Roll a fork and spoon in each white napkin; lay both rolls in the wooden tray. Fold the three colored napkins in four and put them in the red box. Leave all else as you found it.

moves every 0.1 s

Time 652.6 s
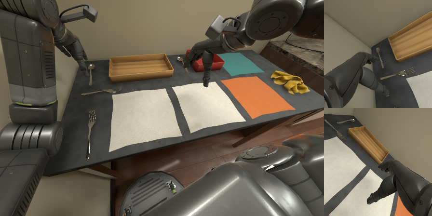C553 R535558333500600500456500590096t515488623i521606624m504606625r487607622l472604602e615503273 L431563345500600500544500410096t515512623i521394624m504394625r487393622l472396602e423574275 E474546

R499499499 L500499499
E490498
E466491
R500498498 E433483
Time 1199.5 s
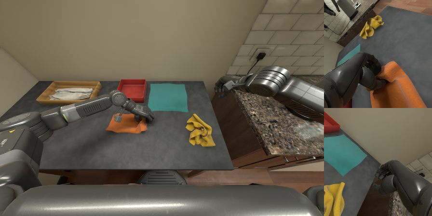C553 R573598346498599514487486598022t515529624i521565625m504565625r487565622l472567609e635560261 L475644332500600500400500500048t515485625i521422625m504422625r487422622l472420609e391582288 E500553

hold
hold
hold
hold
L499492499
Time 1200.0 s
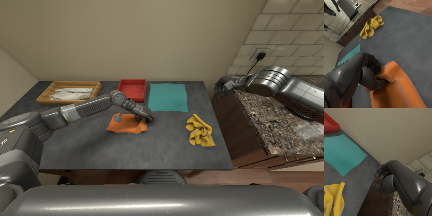C553 R573598346498599514487486598022t515529624i521565625m504565625r487565622l472567609e635560261 L475644332500600500400500500048t515485625i521422625m504422625r487422622l472420609e391582288 E500553

L498485500
L497479500
L496480500
L494485500
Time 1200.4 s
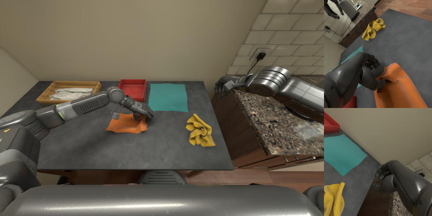C553 R573598346498599514487486598022t515529624i521565625m504565625r487565622l472567609e635560261 L474639332500600500400500500048t515485625i521422625m504422625r487422622l472420609e390580288 E500553

L491490500
L487494500
L483495500
L479497500
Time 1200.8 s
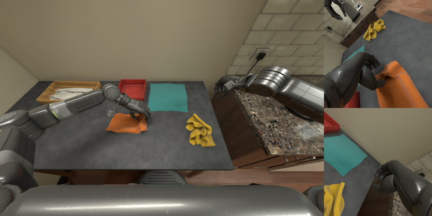C553 R573598346498599514487486598022t515529624i521565625m504565625r487565622l472567609e635560261 L470635333500600500400500500048t515485625i521422625m504422625r487422622l472420609e387578286 E500553

L476498499
L475498499e488492489
L475498500
L476499500
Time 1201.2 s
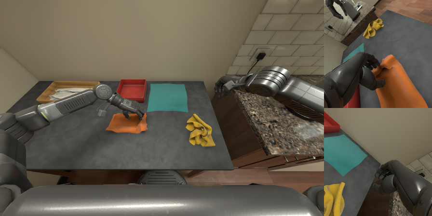C553 R573598346498599514487486598022t515529624i521565625m504565625r487565622l472567609e635560261 L462635333500600500400500500048t515485625i521422625m504422625r487422622l472420609e383575281 E500553

L478499499
L486499499
hold
hold
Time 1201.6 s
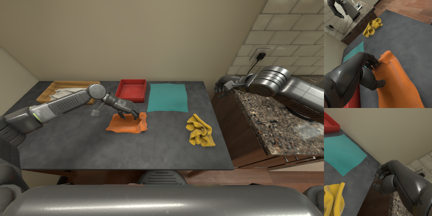C553 R573598346498599514487486598022t515529624i521565625m504565625r487565622l472567609e635560261 L455634333500600500400500500048t515485625i521422625m504422625r487422622l472420609e380574279 E500553

hold
hold
L506499498t500496500i500502500m500502500r500503500l500503500
L513498496t500495499m500501500
L519497494t501484497i500507499m500504499l500503500
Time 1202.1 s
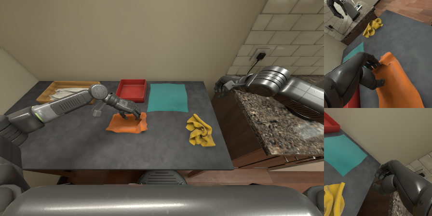C553 R573598346498599514487486598022t515529624i521565625m504565625r487565622l472567609e635560261 L458634332500600500400500500042t515480624i521424625m504423625r487424622l472423609e381575279 E500553

L521497495t500499500i500501500m499500500r500501500
L521500496t501490499i500506500m500503500
L521502498t499506502i500499501m500501501
L517506498t500505501
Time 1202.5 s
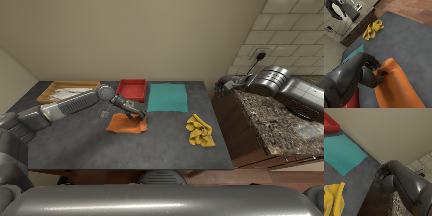C553 R573598346498599514487486598022t515529624i521565625m504565625r487565622l472567609e635560261 L466635331500600500400500500034t515476624i521428625m504426625r487425622l472423609e384576283 E500553

L514509499
L507508499t500503500
hold
hold
hold
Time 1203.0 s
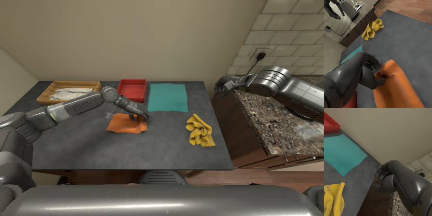C553 R573598346498599514487486598022t515529624i521565625m504565625r487565622l472567609e635560261 L469637331500600500400500500039t515480625i521426626m504426625r487425622l472423609e386578284 E500553

L499502499
L500506499
L500509499
L500509500
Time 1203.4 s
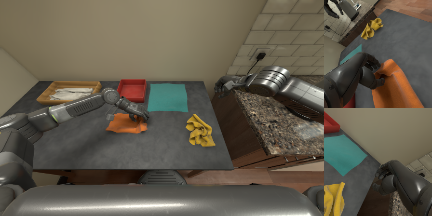C553 R573598346498599514487486598022t515529624i521565625m504565625r487565622l472567609e635560261 L469639331500600500400500500039t515480625i521426626m504426625r487425622l472423609e387579284 E500553

L499509500
L499508499
L500508499e501500501
L500508499
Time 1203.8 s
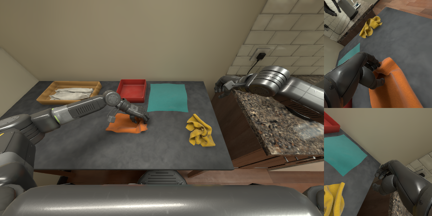C553 R573598346498599514487486598022t515529624i521565625m504565625r487565622l472567609e635560261 L469643331500600500400500500039t515480625i521426626m504426625r487425622l472423609e387581284 E500553

hold
L499502499
hold
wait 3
L500501499
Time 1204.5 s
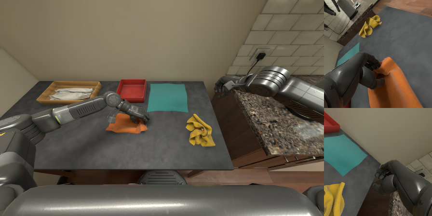C553 R573598346498599514487486598022t515529624i521565625m504565625r487565622l472567609e635560261 L469645331500600500400500500039t515480625i521426626m504426625r487425622l472423609e387581284 E500553

L500503499
L500504499
L499504500
hold
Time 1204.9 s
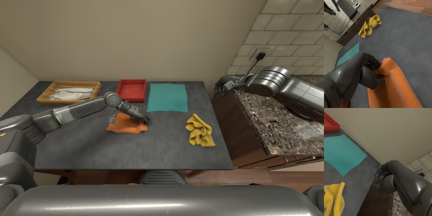C553 R573598346498599514487486598022t515529624i521565625m504565625r487565622l472567609e635560261 L469645331500600500400500500039t515481625i521426626m504426625r487425622l472423609e388581285 E500553

hold
L499503499
hold
Lm500499500
hold
Li500499499
hold
Lt499502499i499497499m500497500r500498500l500497500
Lt499509499i500492500m500490500r500492500l501494500
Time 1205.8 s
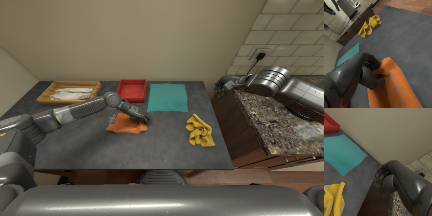C553 R573598346498599514487486598022t515529624i521565625m504565625r487565622l472567609e635560261 L469645331500600500400500500042t515481624i521424625m504425625r487424622l472422609e388581285 E500553

Lt499517500i500487501m500482500r500487500l500487500
Lt500524500i500484501m500476500r500484500l500487499
L499503499t501527498i500480500m500473498r500484500l500488497
Lt501521497i500483499m500479498l500491496
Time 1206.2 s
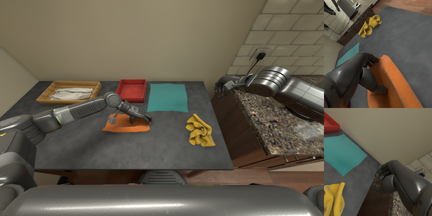C553 R573598346498599514487486598022t515529624i521565625m504565625r487565622l472567609e635560261 L469646331501600500400501500096t515510623i521402626m504396624r487404622l472406607e388581284 E500553

Li500489498m500488498
Lt500496501i500498499m500502501r500500499l500497499
L500502499t500476505i500511502m500511502r500502500l499499500
L500502499t500496501i500506501m500507502r500499500l499497499
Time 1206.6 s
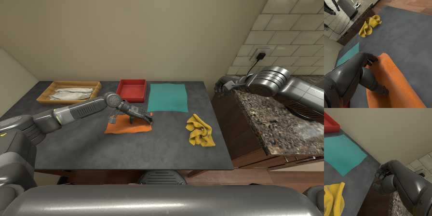C553 R573598346498599514487486598022t515529624i521565625m504565625r487565622l472567609e635560261 L469646331501600500400501500096t515510623i521398625m504393624r487403622l472403606e388581284 E500553

Lt500495501m500508501
Lt501488502i500506501m500504501r500503500l500501501
Lt501474502i500512502m500507501
Lt501474501i500512501m500507501l501503501
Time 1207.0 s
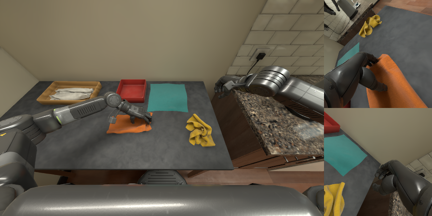C553 R573598346498599514487486598022t515529624i521565625m504565625r487565622l472567609e635560261 L469645331500600500400500500075t514496626i521409627m504402625r487405622l472405607e388581285 E500553

Lt501485500i500506500r500502500
Lt501495499m500502500r500504500l500502501
L499504498t501499499i500501499m500503500r500507500l499503501
Lt501500500m500504500r500507500l499503501
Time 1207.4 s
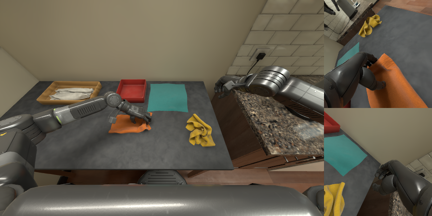C553 R573598346498599514487486598022t515529624i521565625m504565625r487565622l472567609e635560261 L469645331500600500400500500065t514489625i521413626m504406625r487411622l473410609e388581285 E500553

L499503498t501500500i500502500m500504500r500506500l500504501
Li500502500m500504500r500505500l500504500
Lt501501500
Ll500502500
Lm500502500r500501500
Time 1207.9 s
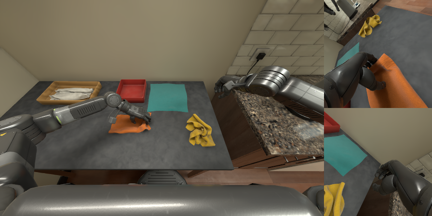C553 R573598346498599514487486598022t515529624i521565625m504565625r487565622l472567609e635560261 L469645331500600500400500500062t514490625i521415626m504410625r487417622l473415609e388581285 E500553

Lr500501500l500501500
L499504499
Lr500501500
hold
L498503499
hold
Lt501501500
Ll500501500
hold
Lr500501500
hold
L499496500t501492500i500504500m500503500
L498490499t502480498i500511499m500506500
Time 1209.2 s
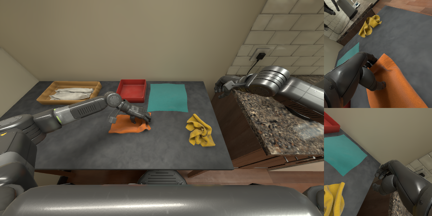C553 R573598346498599514487486598022t515529624i521565625m504565625r487565622l472567609e635560261 L469645331500600500400500500062t514490625i521415626m504411625r488418622l472417609e388581285 E500553

L499483499t503467493i500518498m500510499r500501500l500501500
L499479499t503467490i500520496m500514498r500506500l500506500
L499479500t499513502i500496501m500505501r500503500l500503500
L499486500m500500501
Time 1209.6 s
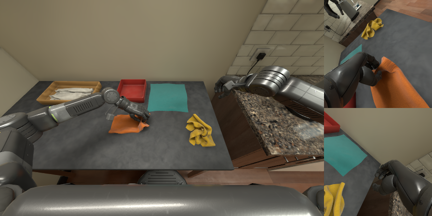C553 R573598346498599514487486598022t515529624i521565625m504565625r487565622l472567609e635560261 L469638331500600500400500500016t517460619i521434624m504425624r488422622l472421609e387578285 E500553

hold
Ll500499500
Lt500503500
hold
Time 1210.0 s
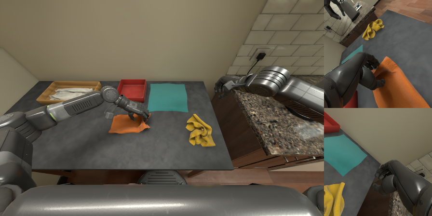C553 R573598346498599514487486598022t515529624i521565625m504565625r487565622l472567609e635560261 L469637331500600500400500500046t515484624i521423626m504422625r488422622l472420609e386578285 E500553

L500495499
L501489499
L502484500
L502483500
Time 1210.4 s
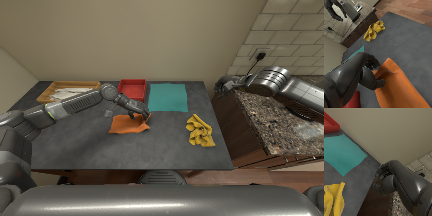C553 R573598346498599514487486598022t515529624i521565625m504565625r487565622l472567609e635560261 L469633331500600500400500500046t515484624i521423626m504422625r488422622l472420609e386577285 E500553

L502483500
L502483500
L502488499
L501493499
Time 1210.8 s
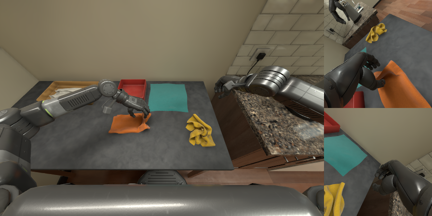C553 R573598346498599514487486598022t515529624i521565625m504565625r487565622l472567609e635560261 L470627331500600500400500500046t515484624i521423626m504422625r488422622l472420609e386575286 E500553

hold
hold
hold
L492500499t500499500i500501500r500501500l500501500
L484500500m500502500
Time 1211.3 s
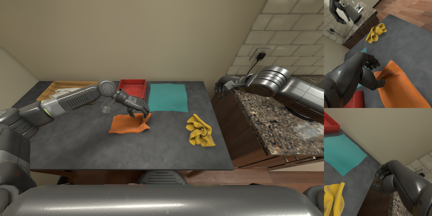C553 R573598346498599514487486598022t515529624i521565625m504565625r487565622l472567609e635560261 L470627331500600500400500500046t515484624i521423626m504422625r488422622l472420609e386575286 E500553

L479500500l500501500
L478500500r500501500
L479501499
L479502500
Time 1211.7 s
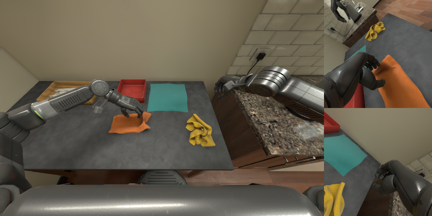C553 R573598346498599514487486598022t515529624i521565625m504565625r487565622l472567609e635560261 L461628332500600500400500500044t515483624i521424626m504424625r488423622l472421609e382574281 E500553

L483505500
L485509500
L489517499
L492524499
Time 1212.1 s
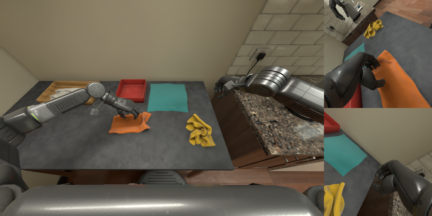C553 R573598346498599514487486598022t515529624i521565625m504565625r487565622l472567609e635560261 L455633332500600500400500500044t515483624i521424626m504424625r488423622l472421609e380574278 E500553

L495526499e501505499
L500524499e503506501
L505517500
L510513499
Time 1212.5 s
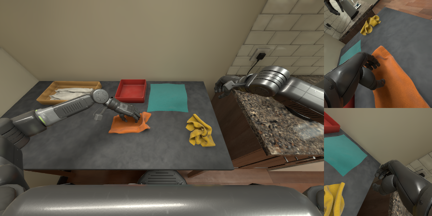C553 R573598346498599514487486598022t515529624i521565625m504565625r487565622l472567609e635560261 L456642332500600500400500500044t515483624i521424626m504424625r488423622l472421609e381577278 E500553

L513507500
L514503499
L510500499
hold
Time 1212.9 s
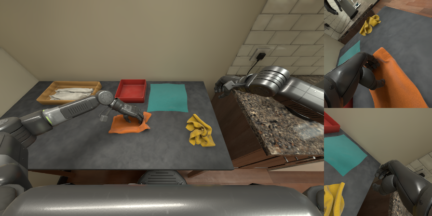C553 R573598346498599514487486598022t515529624i521565625m504565625r487565622l472567609e635560261 L460643332500600500400500500044t515483624i521424626m504424625r488423622l472421609e384579280 E500553

hold
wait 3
L499502500
L499505500
hold
